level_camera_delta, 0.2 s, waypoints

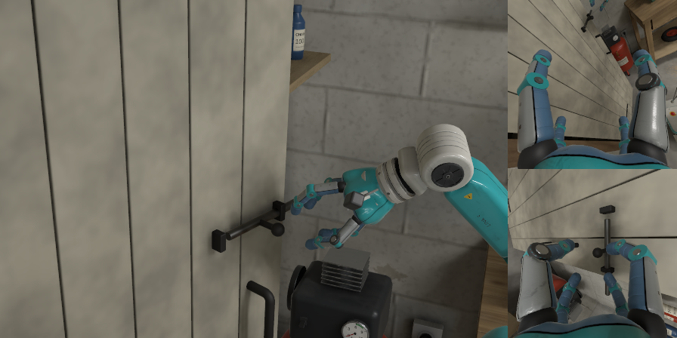R 98 448 867, -76 60 26, 1 -38 92, 60, tips 0 -40 123, 33 0 122, 0 33 122, -33 0 122. L -148 379 328, 16 37 91, 98 -12 -13, 126, tips 0 73 123, 73 0 123, 0 -73 123, -73 0 123. Camera 1703, 1 39 92, 100 -3 0

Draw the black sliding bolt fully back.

R499509510505507498482t500514497i485500496m500485496r515500496 L500500500
